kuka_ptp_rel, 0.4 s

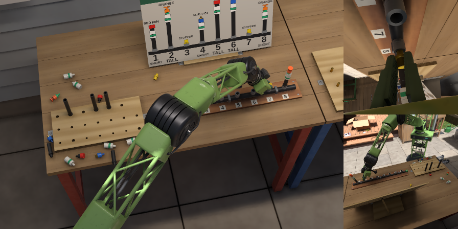R joints 10 64 59 -39 30 60, 1203 -286 60, 45 -40 -80, 66 75 0, 12. Torso joints 641. Base. Camera 64 -457 1736, 44 24 -87, 46 -89 -1

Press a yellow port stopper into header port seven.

PTP_REL {A1 0.00, A2 0.55, A3 0.03, A4 -0.63, A5 -0.44, A6 0.72}
GRIP(0.0)
